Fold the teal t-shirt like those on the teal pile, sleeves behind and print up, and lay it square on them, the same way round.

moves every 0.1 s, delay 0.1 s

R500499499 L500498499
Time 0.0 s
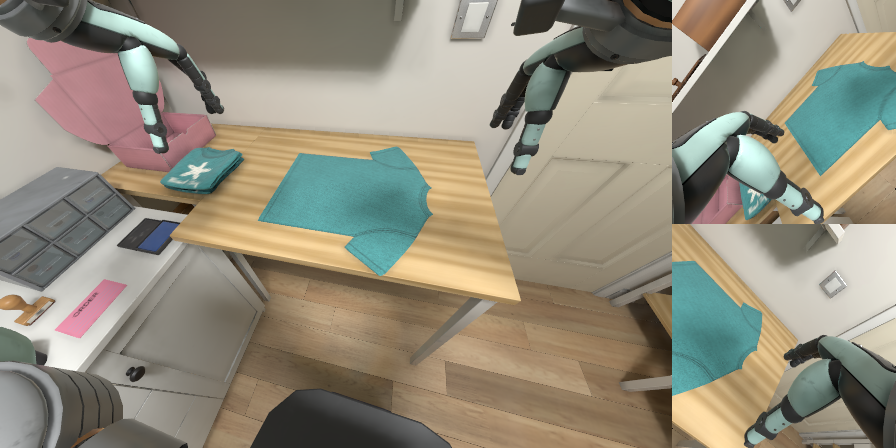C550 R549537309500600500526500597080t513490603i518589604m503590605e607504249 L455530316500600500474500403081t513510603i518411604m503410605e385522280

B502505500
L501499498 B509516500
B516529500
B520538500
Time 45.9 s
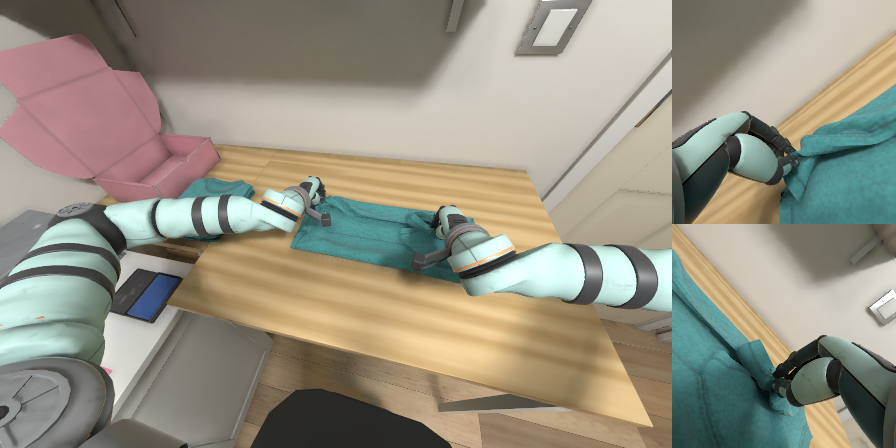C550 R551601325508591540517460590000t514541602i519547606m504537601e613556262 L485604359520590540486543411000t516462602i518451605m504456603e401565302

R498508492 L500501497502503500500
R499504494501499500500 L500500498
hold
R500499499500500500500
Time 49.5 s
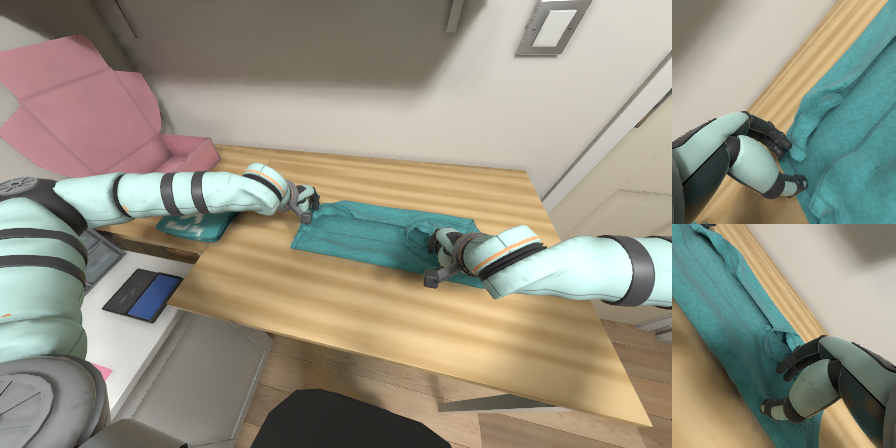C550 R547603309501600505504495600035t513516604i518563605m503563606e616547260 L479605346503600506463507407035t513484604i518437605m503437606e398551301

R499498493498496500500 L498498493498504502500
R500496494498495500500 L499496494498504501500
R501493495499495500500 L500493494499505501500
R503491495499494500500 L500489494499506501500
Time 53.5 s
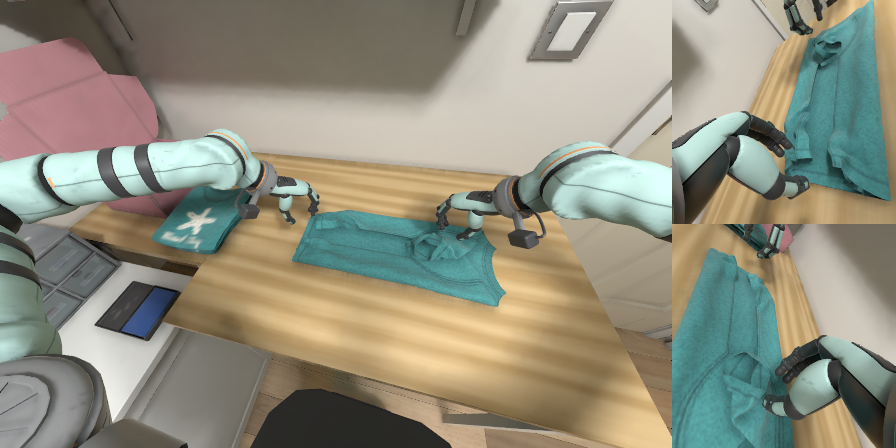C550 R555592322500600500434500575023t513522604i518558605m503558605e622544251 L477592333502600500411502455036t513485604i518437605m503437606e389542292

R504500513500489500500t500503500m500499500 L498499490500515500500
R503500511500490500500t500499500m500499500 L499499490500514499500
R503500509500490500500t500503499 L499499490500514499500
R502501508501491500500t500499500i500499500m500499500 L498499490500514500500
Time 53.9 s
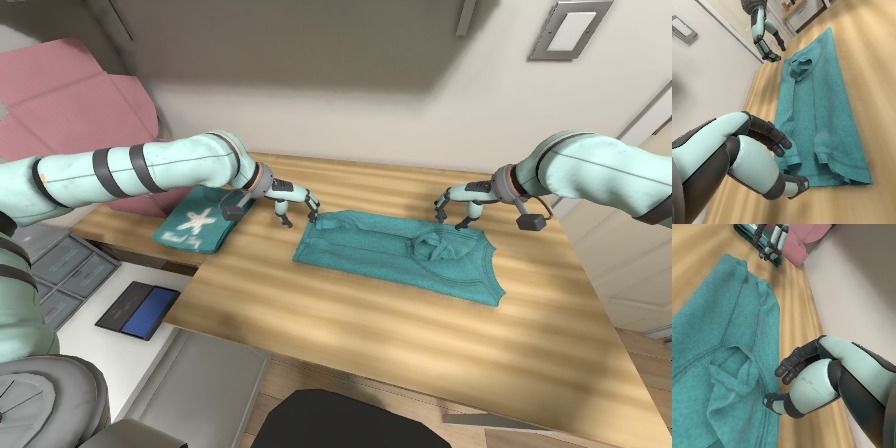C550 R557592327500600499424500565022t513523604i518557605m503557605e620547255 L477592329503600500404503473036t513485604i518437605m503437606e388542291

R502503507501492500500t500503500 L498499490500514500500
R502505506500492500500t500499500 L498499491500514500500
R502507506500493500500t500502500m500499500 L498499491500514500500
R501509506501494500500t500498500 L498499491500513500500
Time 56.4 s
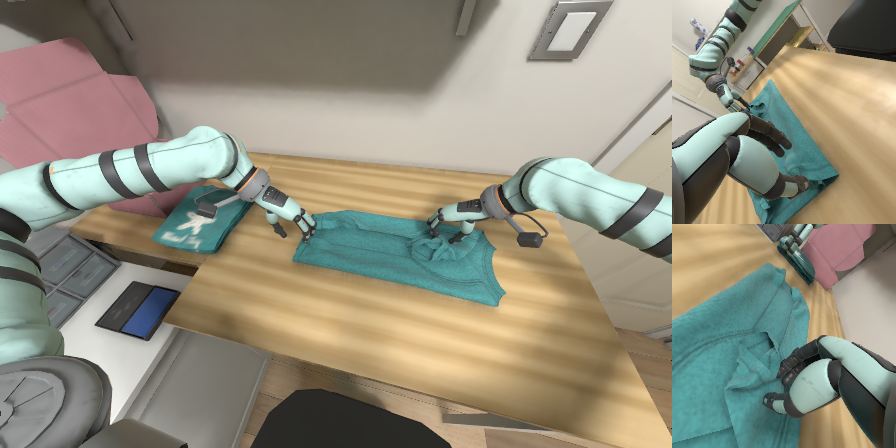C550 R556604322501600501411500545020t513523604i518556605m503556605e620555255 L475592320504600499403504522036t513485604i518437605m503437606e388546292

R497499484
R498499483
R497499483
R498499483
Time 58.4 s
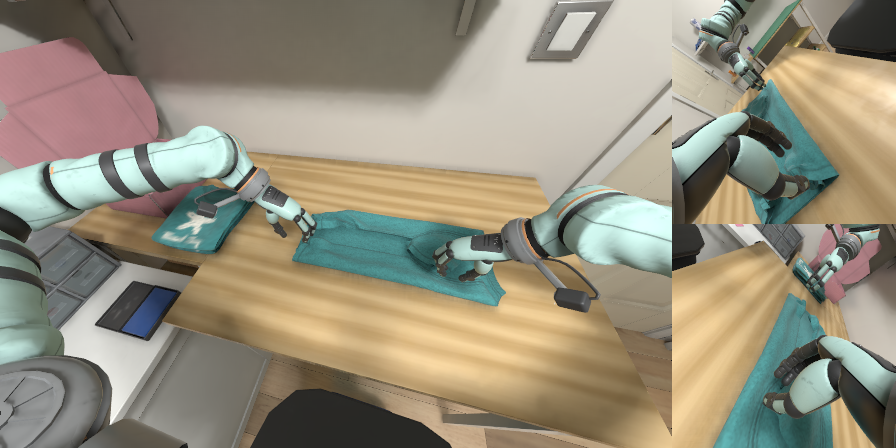C550 R551597299501600501411500545020t513523604i518556605m503556605e627548242 L475592321504600499403504522036t513485604i518437605m503437606e388546292

hold
hold
R496496505t500498500i500501500m500501500
R493493511500498500500t500497500i500503500m500503500
R490492515500497500500
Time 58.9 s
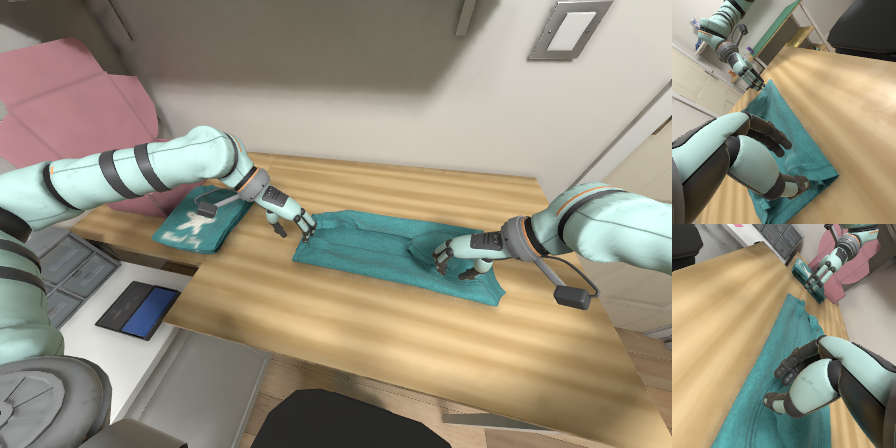C550 R549596302501600500410500544022t513522604i518557605m503557605e625548245 L475592321504600499403504522036t513485604i518437605m503437606e388546292

R488492517500497501500t500497500i500503500m500503500
R486492519500497500500
R484491520500497500500t500497500i500503500m500502500
R482491521500497500500
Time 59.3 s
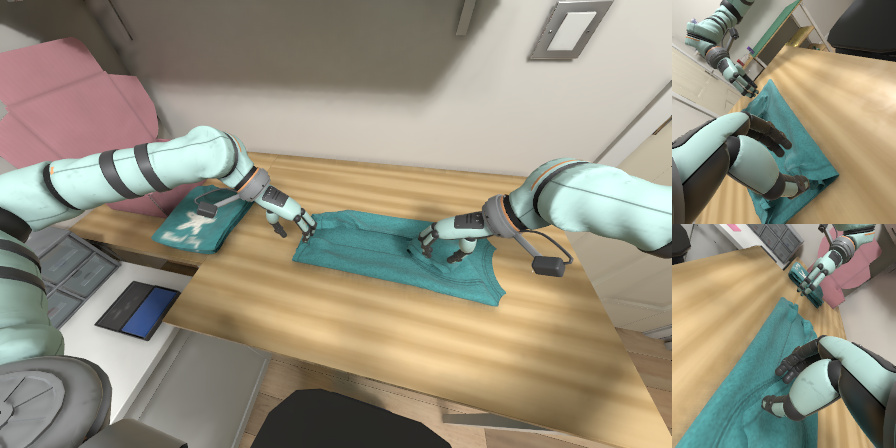C550 R544593309500600500408500540027t513519604i518559605m503560605e619549255 L475592320504600499403504522036t513485604i518437605m503437606e388546292

R480492521501497500500t500497500i500503500m500503500
R478493521501497501500
R476494521501496501500t500498500i500502500m500503500
R474496520501496500500t500498500
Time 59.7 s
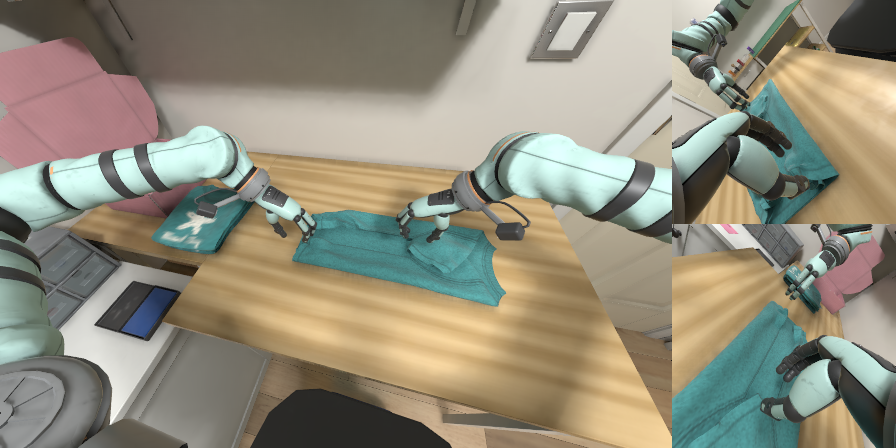C550 R535590319500600499406500535033t513517604i518563605m503562605e610549266 L475592320504600499403504522036t513485604i518437605m503437606e388545292

R472497519501497500500
R470497519501497500500e469499523
R469499519501497500500
R468499518501497500500
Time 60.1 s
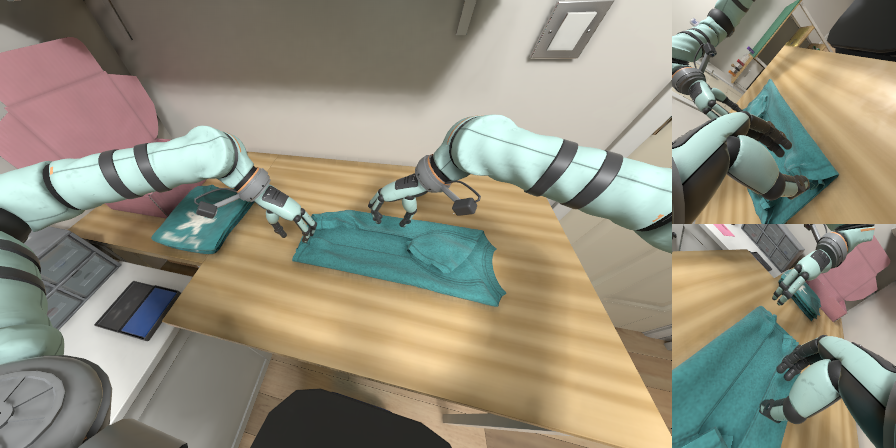C550 R520590330500600499404500529036t512515604i518564605m503564605e596549276 L475592320504600499403504522036t513485604i518437605m503437606e388546292

R467499517501498501500
R467500517501498501500
R467500516501498500500
R467500514501498500500
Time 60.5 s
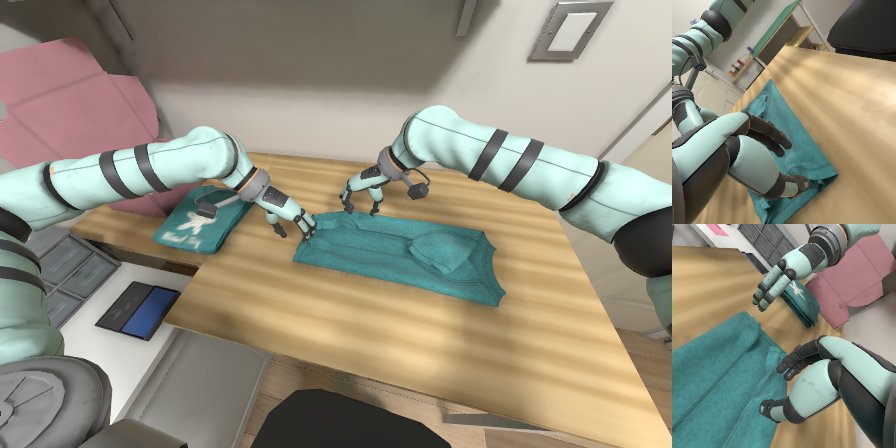C550 R505591338500600498403500525036t512515604i518564605m503564605e580550284 L475592320504600499403504522036t513485604i518437605m503437606e388546292

R468500513502498500500
R470501512502498501500
R472502510501498501500
R475501508
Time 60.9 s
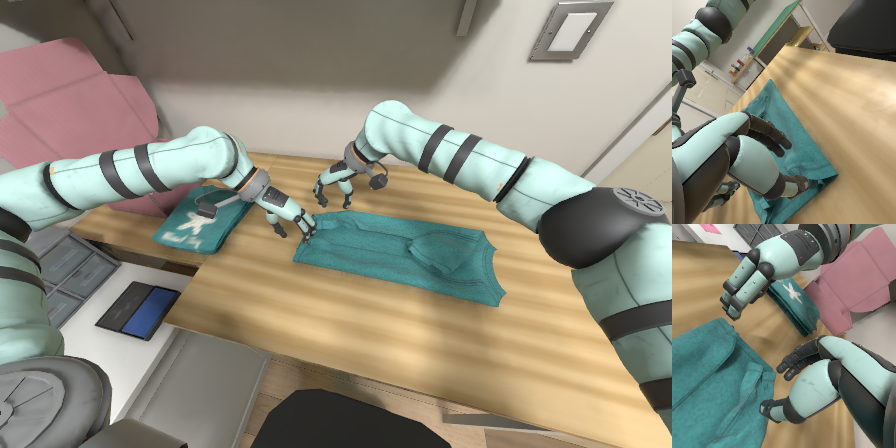C550 R492592343500600499402500522036t512515604i518564605m503564605e562551287 L475592320504600499403504522036t513485604i518437605m503437606e388546292

R479501507
R488500503501500500500
hold
hold
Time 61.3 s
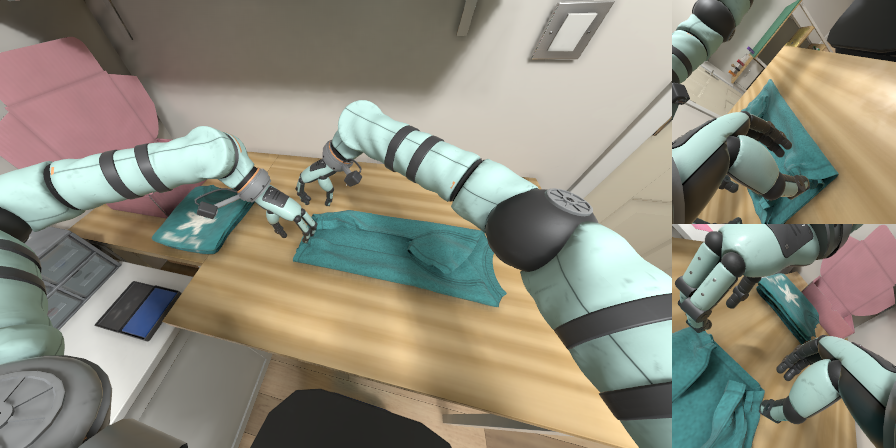C550 R485593346500600499402500521036t512515604i518564605m503564605e554551287 L475592320504600499403504522036t513485604i518437605m503437606e389546292

R502499499501500500500
hold
L501499499t500499500
R501500499500498500500 L502501498500501500500
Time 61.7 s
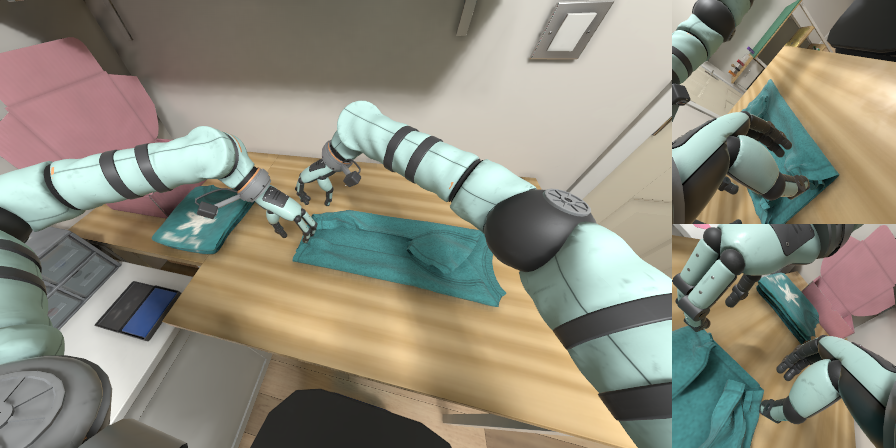C550 R485593346500600500402500521036t512515604i518564605m503564605e553551287 L475592320504600499403504522036t513485604i518437605m503437606e389546292

R502503500500496500500t500501500i500501500 L504504497m500501500
R503505500501495500500i500499500m500499500 L505506496500502500500i500501500
R503506500501494500500m500498500 L505507496i499500500
R503507501500495500500t500504499i500498500m500499500 L505508496500501501500t500495500i500503500m500502500
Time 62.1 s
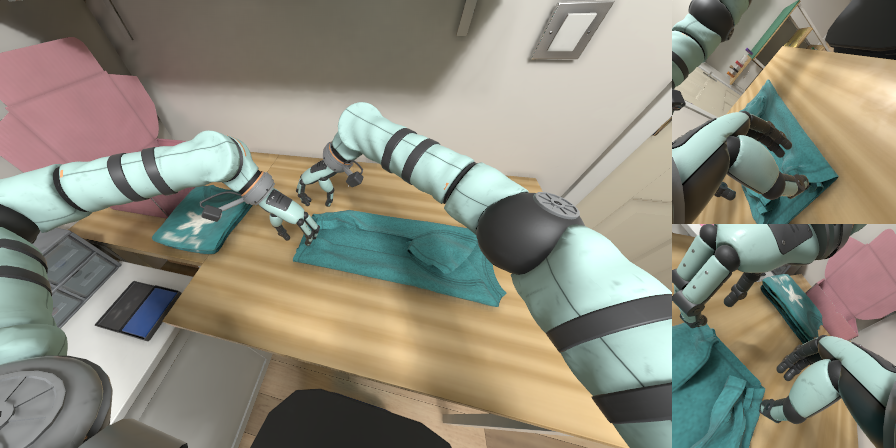C550 R486595347500600500401500514035t513516604i518563605m503563605e550553286 L477595319504600499403504524035t513484604i518437605m503437606e390548293

R502508501500496499500t500501500m500499500 L505509496500501501500t499500500i500499500m500501500
R501509499501497499500t500503500i500499500 L504509497500501500500t500496500i500503500m500502500
R501509498501498500500t501507499i500496500m500498500 L502509498t500501500i500501500m500500499
R502509498t500501500i500500501m500500501 L502509498i500501500
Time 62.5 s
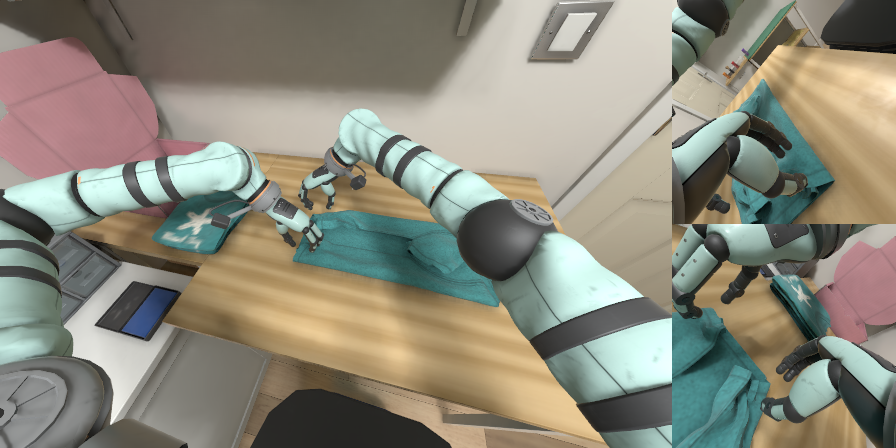C550 R486600348500600500400500509029t513520604i518561605m503562605e545555285 L478600319503600499403503526030t513482604i518439605m503439605e391551294

R502509497t500497500 L501509498i500499500m500499500e502503502
R501508497 L500508499
R501507497 L500507499
R501506497m500499499 L501507499
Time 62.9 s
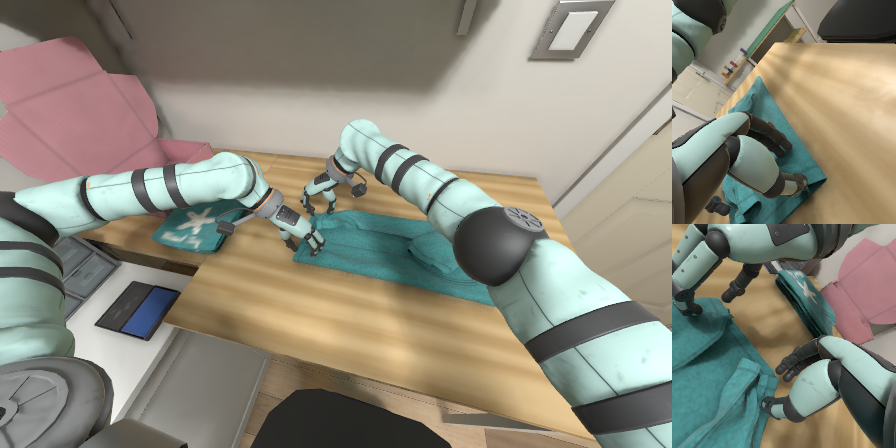C550 R486604348500600500400500509032t513517604i518562606m503562606e545557285 L478604318503600499403504526032t513483604i518438605m503438605e391552294

R501505498 L501505499
hold
L500499498
hold
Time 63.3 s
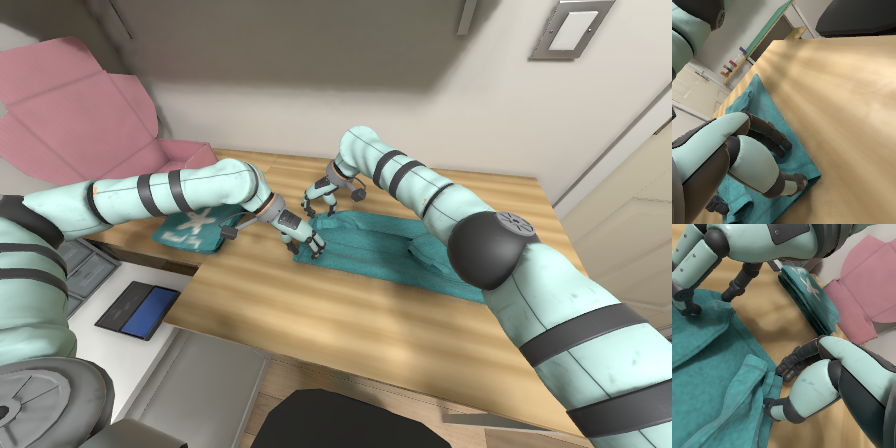C550 R486606348500600500400500509032t513517604i518562606m503561605e544558285 L478606318503600499403503526032t513483604i518438605m503438605e391553294

L501499499
hold
hold
R502498496e500497500
R502498495e503497501
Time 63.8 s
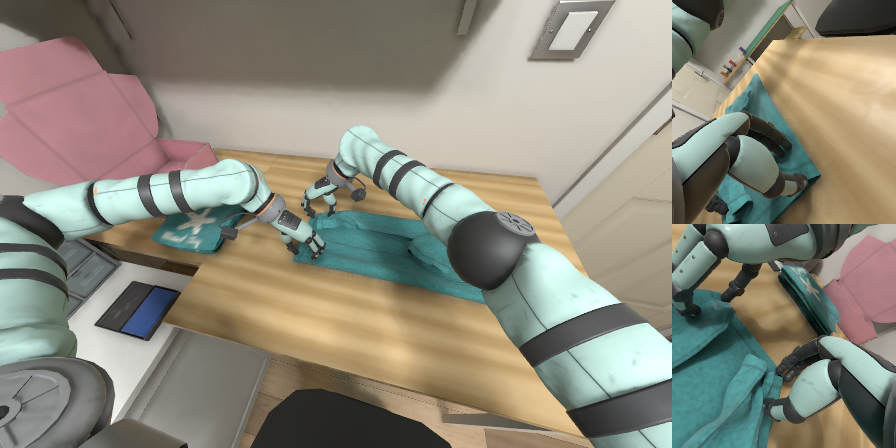C550 R486606348500600500400500509032t513517604i518562606m503561605e544557285 L478606319503600499403503526032t513483604i518438605m503438605e391553294

hold
hold
hold
hold
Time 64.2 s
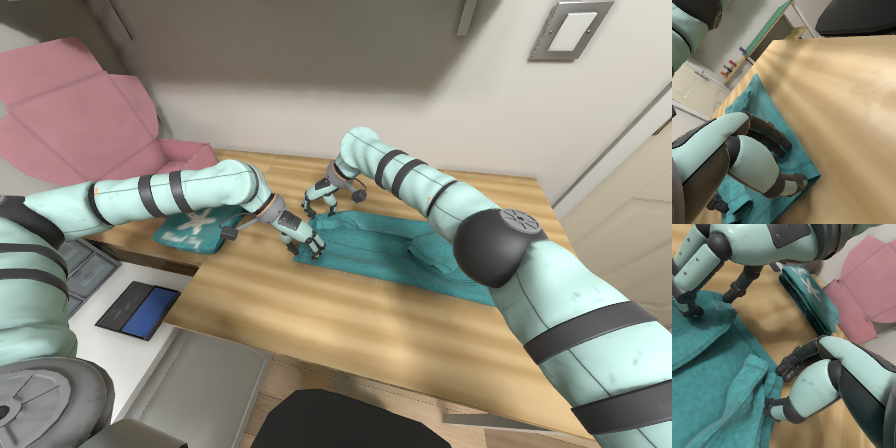C550 R486606348500600500400500509032t513517604i518562606m503561605e545557285 L478607319503600499403503526032t513483604i518438605m503438605e391553295

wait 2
R502499497
R502500497 L501500499
R501500497 L501502499
R501500497 L500502498
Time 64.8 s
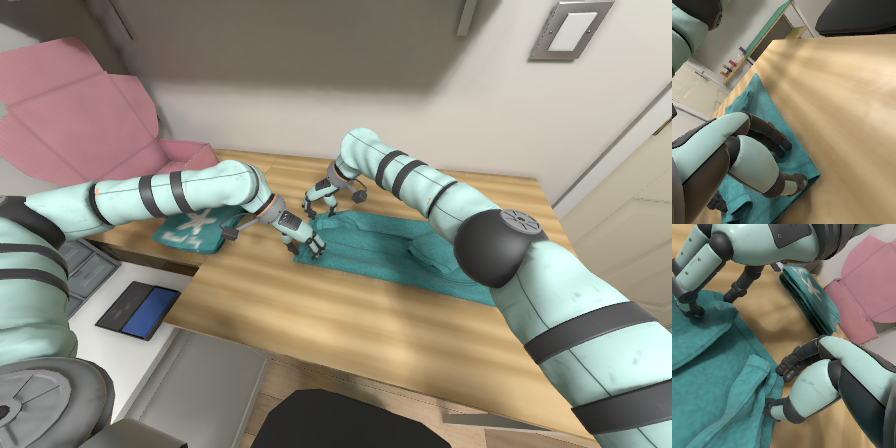C550 R486607348500600500400500509032t513517604i518562606m503561605e546558285 L478607319503600499403503526032t513483604i518438605m503438605e391553295

R501500497 L500502498
R501501498
R501502498 L501501499
hold
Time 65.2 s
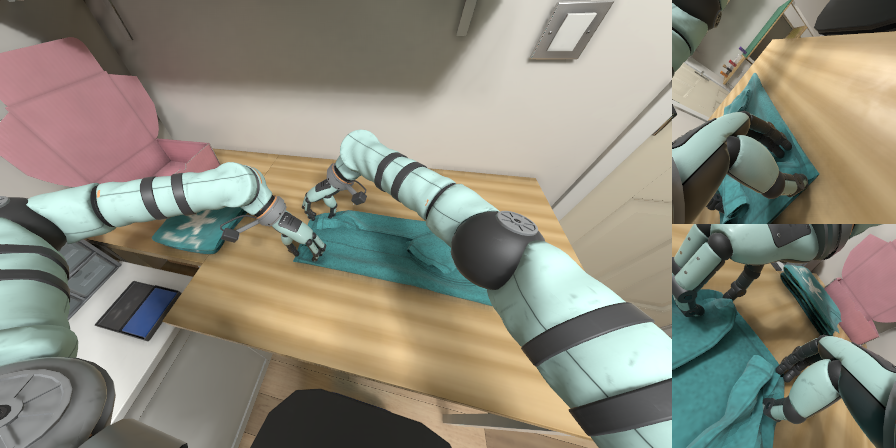C550 R486608348500600500400500509032t513517604i518562606m503561605e545558285 L478608319504600499403504526032t513483604i518438605m503439605e391554295

Ri500500499
R501501498
Rt500501501 L500501499
Rt500500501 Lm500499501
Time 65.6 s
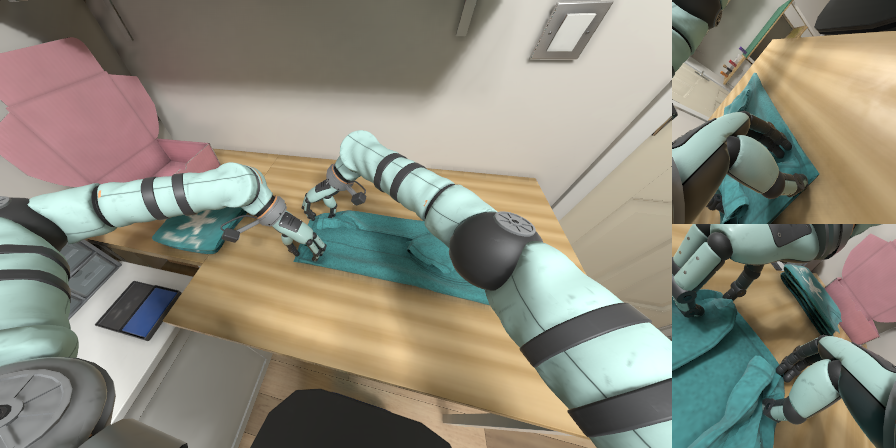C550 R486608348501600500400501509032t512517605i518562605m503561605e544558285 L478608319504600499403504526032t513483604i518438605m503439605e391554295

R502501498t501508499i500495500m500498500 L501501499t500497500i500501500
R503502498t502518496i500489498m500494499 L502502499t501489498i500507499m500502500
R504501498t503528490i499482495m500490497 L502501498t502479494i500513497m500506499
R504501498t503530488i499481494m500489497 L502501498t503469488i499520494m501510498
R503500498i500485494m501490497 L502501499t503473487i499518493m501511497
